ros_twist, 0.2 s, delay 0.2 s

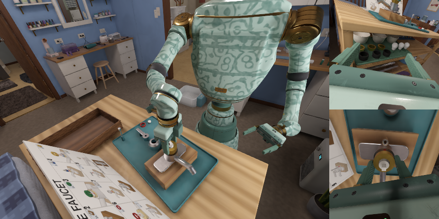R 565 -91 127, 1 0 -100, -100 2 -1, 49. L 270 210 -26, 74 -67 -7, -67 -74 6, 110. Base. Camera 867 89 567, -67 -42 -61, -47 88 -8

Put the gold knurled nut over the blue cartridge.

right_twist: {linear: {x: 0.000, y: 0.000, z: 0.000}, angular: {x: 0.02, y: 0.01, z: -2.21}}
right_gripper: {position: 0.046}
left_twist: {linear: {x: 0.000, y: 0.000, z: 0.000}, angular: {x: 0.00, y: 0.00, z: 0.00}}
left_gripper: {position: 0.110}
cmd_vel: {linear: {x: 0.000, y: 0.000}, angular: {z: 0.00}}
